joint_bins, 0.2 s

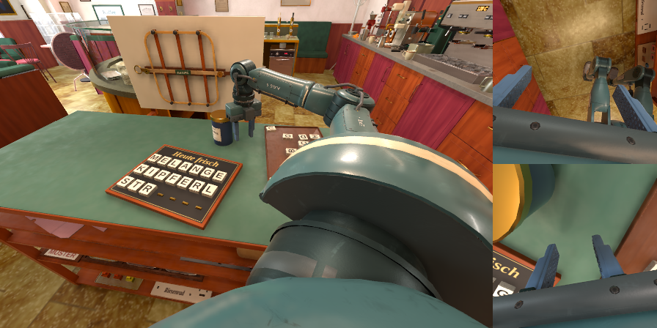R joints 66 80 -58 84 -95 98 29, 416 -539 62, 0 1 -100, -46 -89 -1, 46. L joints 4 111 16 124 119 -94 37, 309 349 190, 0 0 -100, 0 -100 0, 110. Torso joints 266. Base. Head -55 40. Camera 78 -70 413, 44 -63 -64, -82 -57 0

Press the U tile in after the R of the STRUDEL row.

129 128 131 89 122 127 113 107 128 128 128 128 128 128 128 255 128 128 128 128 128 128
